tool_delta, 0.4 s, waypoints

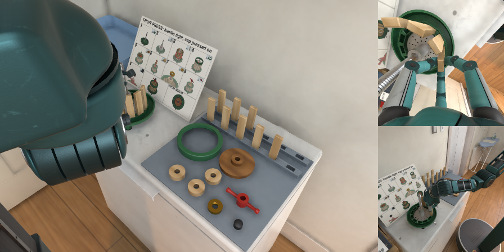R -258 654 792, 12 99 5, -66 12 -74, 11, tips 0 -13 153, 13 7 152, -11 6 152. Base. Camera 789, 1 71 71, 100 -1 0

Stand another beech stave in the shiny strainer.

R500498487500500500506t500497500i503502500m498501500 B500500500
